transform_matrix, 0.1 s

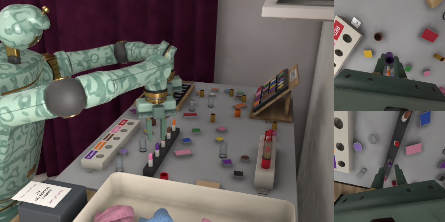R 608 -28 90, 0 0 -100, 93 36 0, 29. L 603 216 76, 2 1 -100, 93 35 2, 23. Base. Camera 775 -997 590, -13 91 -39, 99 14 0
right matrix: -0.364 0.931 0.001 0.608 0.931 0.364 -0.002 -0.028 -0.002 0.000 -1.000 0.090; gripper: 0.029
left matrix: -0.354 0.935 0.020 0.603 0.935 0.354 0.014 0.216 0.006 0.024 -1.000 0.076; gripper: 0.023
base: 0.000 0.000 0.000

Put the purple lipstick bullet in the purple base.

right matrix: -0.364 0.931 0.001 0.608 0.931 0.364 -0.002 -0.028 -0.002 0.001 -1.000 0.090
left matrix: -0.354 0.935 0.007 0.555 0.935 0.354 0.011 0.188 0.008 0.010 -1.000 0.076; gripper: 0.017
